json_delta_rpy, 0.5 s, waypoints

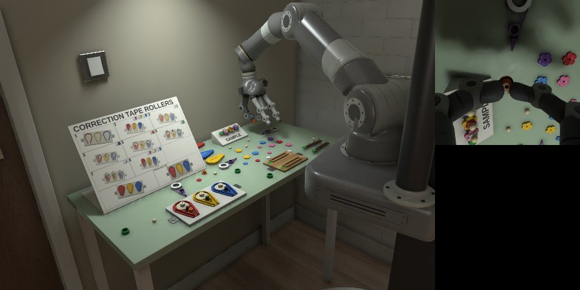R 655 -340 77, -13 2 -99, -98 16 13, 5, tips 0 -16 158, 30 107 170, 0 12 160, -30 112 168. Base. Camera -177 801 569, 63 -67 -39, -75 -66 -7

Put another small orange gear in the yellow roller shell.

{"arm": {"position": {"x": -34.5, "y": 85.9, "z": 54.0}, "rotation": {"roll": 0.1, "pitch": -0.2, "yaw": 14.0}, "grip": 0.00, "thumb": {"thumb_x": 0.0, "thumb_y": 2.9, "thumb_z": -1.2}, "index": {"index_x": 0.0, "index_y": -0.2, "index_z": 0.0}, "middle": {"middle_x": 0.0, "middle_y": -4.4, "middle_z": -2.0}, "ring": {"ring_x": 0.0, "ring_y": 1.6, "ring_z": -2.2}}, "base": {"forward": 0.1, "left": 0.0, "turn_left": 0.0}}
